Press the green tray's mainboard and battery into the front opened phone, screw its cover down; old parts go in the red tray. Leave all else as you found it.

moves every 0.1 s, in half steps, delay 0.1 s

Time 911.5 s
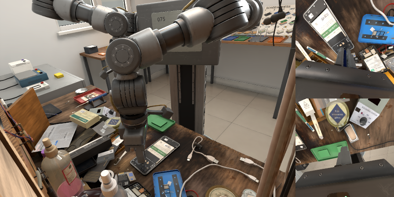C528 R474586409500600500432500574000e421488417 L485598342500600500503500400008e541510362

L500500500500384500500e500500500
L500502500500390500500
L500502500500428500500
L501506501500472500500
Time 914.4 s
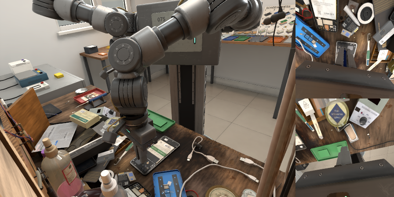C528 R474586409500600500432500574000e421488417 L485598343500600500450500586008e539504364

L500508500501628499500e500504500
L500508500501628499500e500504500
L501508501500628500500e499506499
L501508501500628500500e501502499
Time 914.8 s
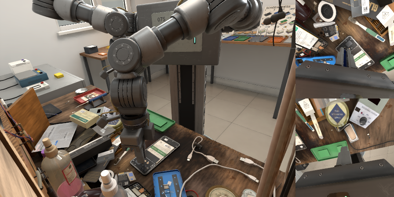C528 R474586409500600500432500574000e421488417 L485598343500600500535500593008e539504364

L501508501501622499500
L501508501501578499500
L501508501501534499500
hold
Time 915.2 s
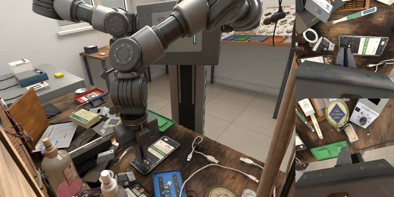C528 R474586409500600500432500574000e421488417 L485598343500600499586500551008e539502364

hold
L501502501
L501498501500494500500
L500498500500456500500
L500498500500412500500
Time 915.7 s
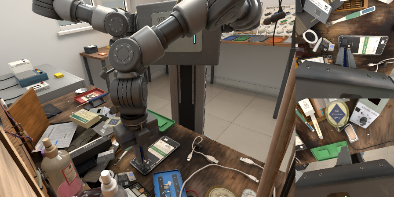C528 R474586409500600500432500574000e421488417 L485598343500600500586500552008e539502364

L500500500500386500500
L501500501500382500500
L500500500500382500500
L501500501500382500500
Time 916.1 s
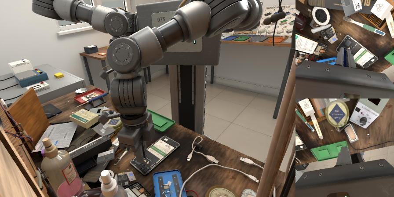C528 R474586409500600500432500574000e421488417 L485598343500600500531500595008e540507363

L500500500500382500500e504514496
L500500500500382500500e501504499
L500500500500382500500e500498500
L500500500500380500500e500498500
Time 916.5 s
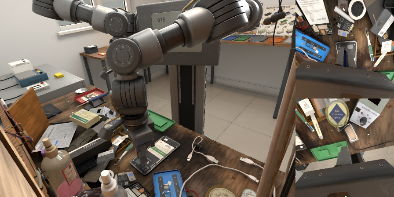C528 R474586409500600500432500574000e421488417 L485598343500600500441500581008e541510362

L500500500500382500500e500500500
L500498500500382500500e500500500
L500498500500382500500e500500500
L501500501500382500500e500502500
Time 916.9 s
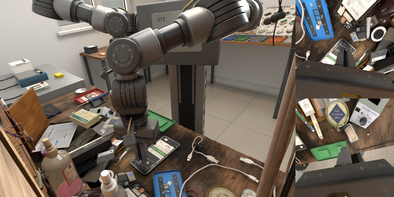C528 R474586409500600500432500574000e421488417 L485598343500600500402500520008e541510361

L500500500500380500500e500502500
L500500500500382500500e500500500
L500500500500382500500e499496501
L500500500500384500500e499498501
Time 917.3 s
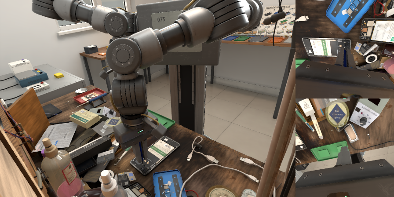C528 R474586409500600500432500574000e421488417 L485598343500600500420500439008e541510361

L500500500500380500500e500500500
L501500501500380500500e500500500
L500500500500382500500e500500500
L500500500500384500500e500500500
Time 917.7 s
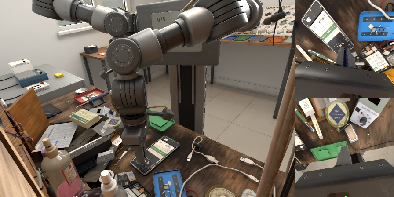C528 R474586409500600500432500574000e421488417 L485598343500600499492499400008e541510362

L500500500500382500500e500502500
L500500500500388500500e500500500
L500502500501426501500
L500504500
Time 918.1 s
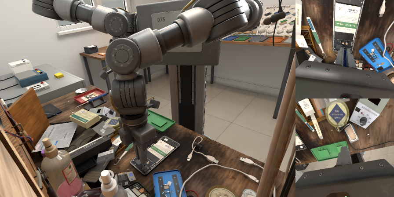C528 R474586409500600500432500574000e421488417 L485598343500600499567499426008e540510362

hold
hold
L500506500500508500500
L500506500500516500500
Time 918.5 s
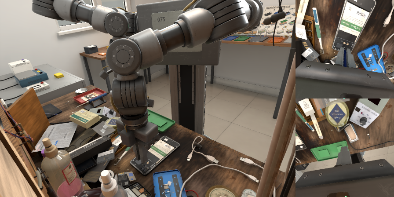C528 R474586409500600500432500574000e421488417 L485598343500600500577500436008e541511361

L500506500500522500500
L500508500500532500500
L500508500500566500500
L500508500499602499500e492478509
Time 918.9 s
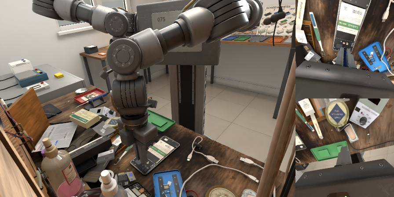C528 R474586409500600500432500574000e421488417 L485598343499600500567500425008e541510362

L500508500499624499500e493468510
L501508501499628499500e496476507
L501508501500628500500e496490504
L501508501501628499500e497498503
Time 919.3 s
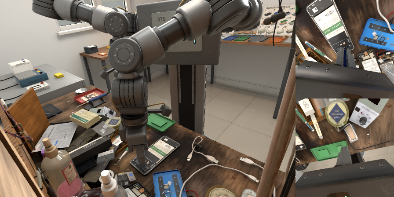C528 R474586409500600500432500574000e421488417 L485598343499600499484499401008e540504363

L501508501501630499500e494504503
L501508501500628500500e497506500
L501508501500628500500e497506500
L500508500500628500500e500502500
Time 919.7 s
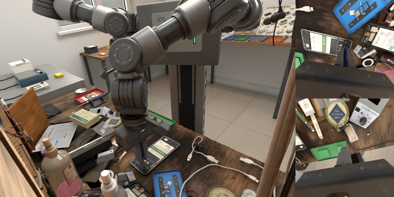C528 R474586409500600500432500574000e421488417 L485598343500600500419500441008e539504363

L500508500500628500500e501504499
L500508500500630500500e503508497
L501508501500630500500e503506497
L501508501500630500500e497506500
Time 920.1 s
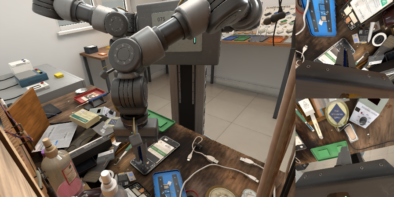C528 R474586409500600500432500574000e421488417 L485598343500600500403500526008e539504363

L500508500500628500500e501504499
L500508500500628500500e496504502
L500508500500628500500e500502500
L500508500500628500500e496504502
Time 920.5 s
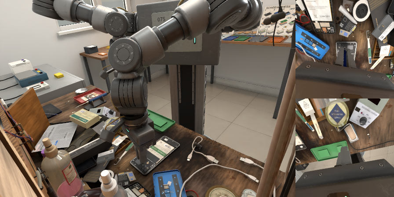C528 R474586409500600500432500574000e421488417 L485598343500600500459500591008e539504364

L500508500501628499500e500506500
L500508500501628499500e500504500
L501508501500628500500e503504497
L501508501500622500500e500498500
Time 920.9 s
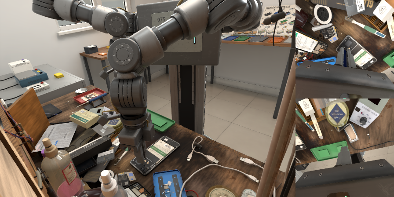C528 R474586409500600500432500574000e421488417 L485598343500600500545500589008e539504364

L501508501501580499500
hold
hold
L501508501500502500500
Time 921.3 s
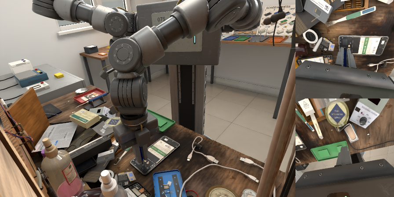C528 R474586409500600500432500574000e421488417 L485598343500600500586500551008e539503364

hold
hold
L501500501
L501494501501494499500
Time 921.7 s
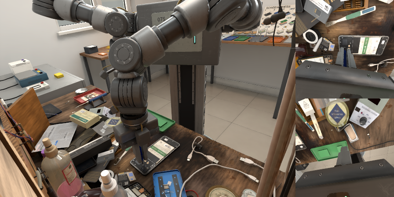C528 R474586409500600500432500574000e421488417 L485598343500600499586500551008e539503364

L503492500500456500500
L504494498500412500500
L507498498500388500500
L507500498500382500500
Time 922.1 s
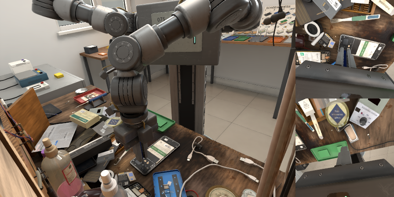C528 R474586409500600500432500574000e421488417 L485597343500600500567500574008e540504363

L506500497500382500500
L506500500500382500500e507516493
L506500500500384500500e508504494
L506500500500384500500e507500495
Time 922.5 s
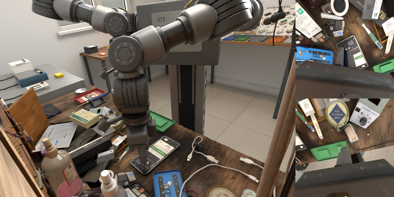C528 R474586409500600500432500574000e421488417 L487597342500600500479500598008e542509361

L506500500500382500500e507500495
L506500500500382500500e507500495
L507500498500384500500e507502495
L507500498500382500500e507500495
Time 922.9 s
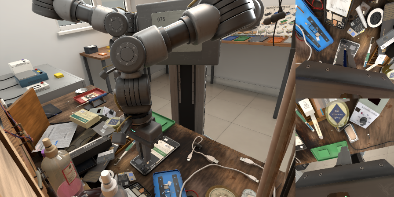C528 R474586409500600500432500574000e421488417 L488597342500600500419500559008e544509360

L506500500500382500500e506498497
L504498498500382500500e506498497
L506500500500382500500e506498497
L507500498500382500500e506496497
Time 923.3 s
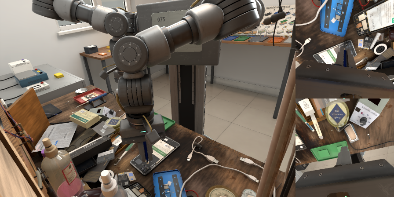C528 R474586409500600500432500574000e421488417 L489597342500600500405500469008e545509359

L507500498500382500500e506498497
L506498497500382500500e506500497
L504498498500382500500e506500497
L506500500500380500500e506500497
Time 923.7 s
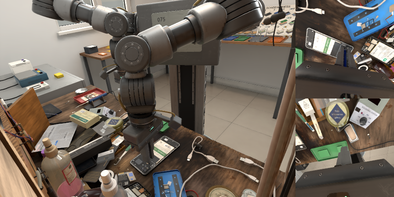C528 R474586409500600500432500574000e421488417 L490597341500600500450499414008e546508358

L506502500500380500500e506500497
L507500498501382501500e507502495
L507500498501384501500e506498497
L506500500500390500500
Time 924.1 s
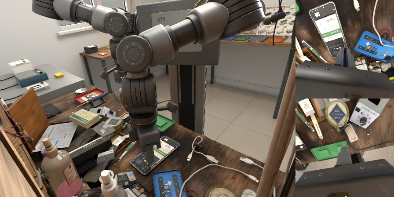C528 R474586409500600500432500574000e421488417 L491597341500600499532500405008e547508358

L503498500500428500500
L501500499500470500500
L501500499
hold
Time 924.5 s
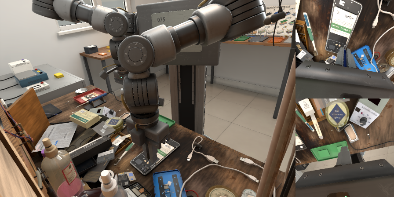C528 R474586409500600500432500574000e421488417 L492597341500600500575500434008e548510357

hold
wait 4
L500502500
L500504500
L500506500
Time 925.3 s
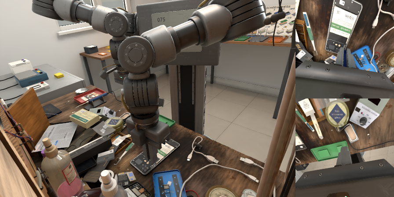C528 R474586409500600500432500574000e421488417 L492597341500600500575500434008e548510357

L500506500
hold
hold
hold
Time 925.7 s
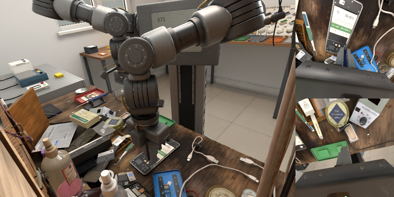C528 R474586409500600500432500574000e421488417 L492598341500600499575500434008e548510357

hold
hold
hold
hold
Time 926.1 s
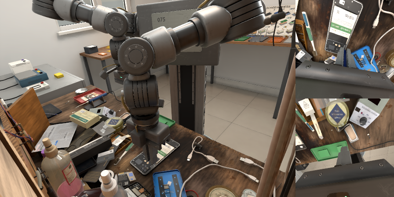C528 R474586409500600500432500574000e421488417 L492598341500600499575500434008e548510357

L501504501500508500500
L501504501500516500500
L500504500500522500500
L500506500501528499500
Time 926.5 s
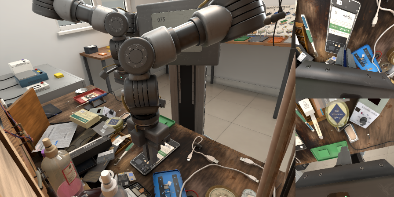C528 R474586409500600500432500574000e421488417 L492598341500600499570500429008e548510357

L500506500501558499500e496486504
L500506500500590500500
L501506501500608500500
L500506503500612500500e492474509
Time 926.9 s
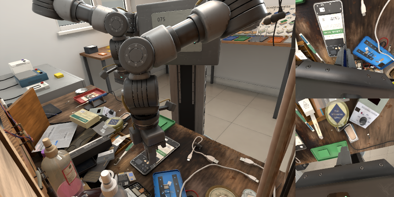C528 R474586409500600500432500574000e421488417 L492598341500600499530500405008e548507358

L499506501501612499500
L500506500501612499500
L501506501500612500500
L501504501500612500500e501494501
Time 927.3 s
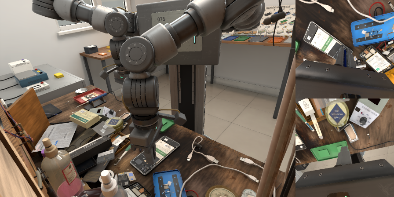C528 R474586409500600500432500574000e421488417 L492598341500600500446500416008e546501360

L501506501500614500500
L500506500500612500500e497504500
L499506501500614500500e499508499
L499506501500604500500e499508499
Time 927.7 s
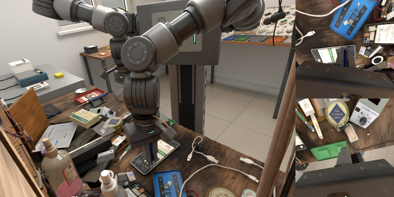C528 R474586409500600500432500574000e421488417 L492598341500600500404500471008e546500360

L499506501500568500500
L499506501500528500500
hold
hold
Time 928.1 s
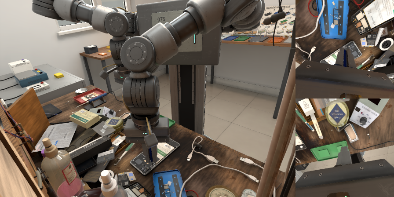C528 R474586409500600500432500574000e421488417 L492598341500600500401500510008e545500360

hold
L500504500501548501500e500508497
L501506501500594500500e499506499
L501506501500618500500e499506499
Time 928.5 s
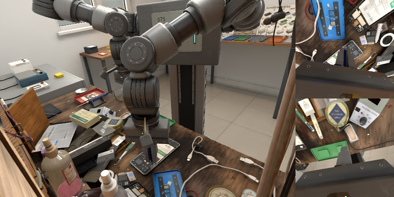C528 R474586409500600500432500574000e421488417 L492598341500600500405500531008e546500360

L500504503500620500500e499506499
L500506500501620499500e496504502
L500506500501620499500e499502501
L500504500500622500500e501504499
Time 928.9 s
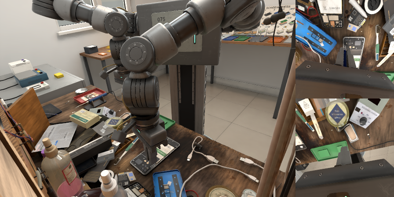C528 R474586409500600500432500574000e421488417 L492598341500600500459500591008e546501360

L500504500500620500500e503506497
L500506500501620499500e499500501
L499504501501620499500e497498503
L499504501500620500500e501504499
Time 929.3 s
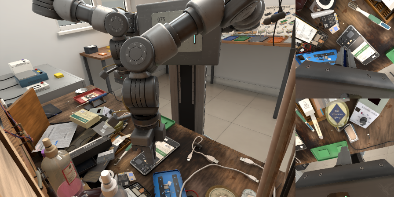C528 R474586409500600500432500574000e421488417 L492598341500600500541500591008e545501360

L500506500500612500500
L500504500500572500500
L500504500501530499500
hold
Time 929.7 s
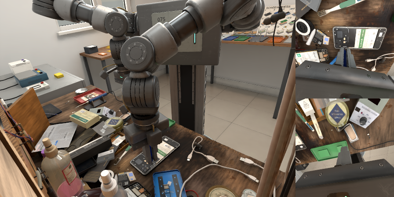C528 R474586409500600500432500574000e421488417 L492598341500600499587500549008e545499361

hold
hold
hold
hold
hold
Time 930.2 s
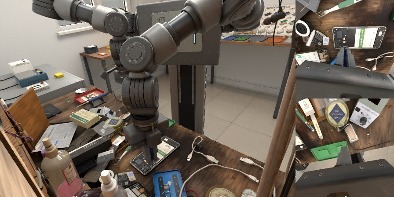C528 R474586409500600500432500574000e421488417 L492598341501600500588499548008e545499361

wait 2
L501502501
L501498501500492500500
L501498501500454500500
L500498500500410500500
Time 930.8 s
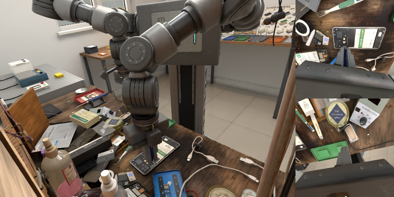C528 R474586409500600500432500574000e421488417 L492598341501600500585499553008e545499361

L500498500499386501500
L500500500500382500500
L500500500500384500500
L500500500500382500500
